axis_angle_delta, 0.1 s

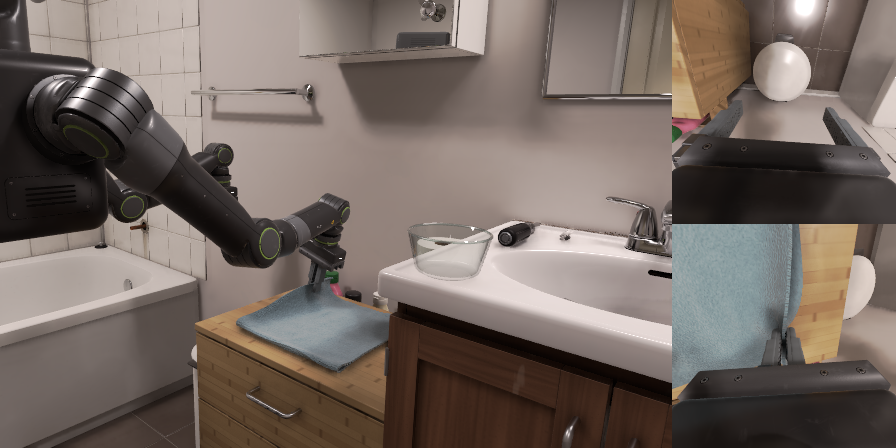R 650 -131 62, 0 26 -97, 0 97 26, 7. L 641 235 155, 0 0 -100, 0 100 0, 110. Camera -243 -932 479, 75 62 -21, 64 -77 3

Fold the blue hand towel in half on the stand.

right position: 0.0 -1.2 0.6; rotation: 1.00 0.01 0.00 9.2; gripper: 0.7
left position: 0.0 0.0 0.0; rotation: 0.69 -0.72 0.13 0.1
